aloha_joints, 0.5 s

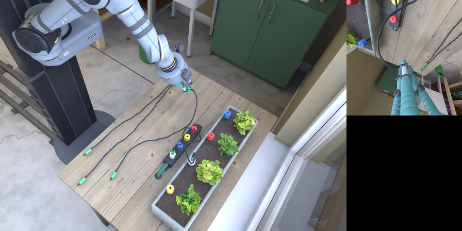R joints 40 -67 43 104 56 23 -6, 570 208 168, 19 44 -88, -44 -76 -48, 15. Torso joints 840. Base. Camera 907 -414 973, -31 48 -82, 80 60 5
[0.691, -1.178, 0.748, 1.819, 0.976, 0.406, -0.096, 0.12, 0.840, 0.000, 0.000, 0.000]

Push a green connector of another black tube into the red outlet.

[1.173, -1.568, 0.941, 1.537, 1.075, 0.324, -0.748, 0.00, 0.840, 0.000, 0.000, 0.000]
